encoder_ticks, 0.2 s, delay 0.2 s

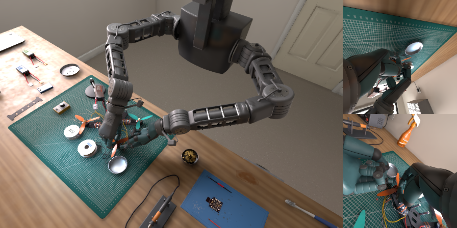R joints 96 17 -96 69 -113 55 -133, 717 -8 910, 10 3 -99, 96 25 11, 0, tips 16 36 106, 20 55 107, 6 44 67, -10 40 60. L joints 100 39 -107 91 -76 15 2, 701 33 973, 68 -71 18, -3 22 97, 0, tips 33 -78 95, 29 -109 121, 5 -40 64, -10 -37 59. Torso joints 198. Base. Camera 916 377 1596, -53 -33 -78, -59 81 5
3138,2236,958,2829,760,2678,539,0,16,36,106,20,55,107,6,44,67,-10,40,60,3181,2490,826,3079,1181,2219,2066,0,33,-78,95,29,-109,121,5,-40,64,-10,-37,59,198,0,0,2048

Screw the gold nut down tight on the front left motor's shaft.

3138,2236,957,2830,759,2677,540,0,19,45,101,20,48,104,6,44,63,-10,41,57,3181,2491,826,3080,1180,2219,2067,0,32,-78,95,29,-109,122,5,-40,64,-10,-37,59,198,0,0,2048
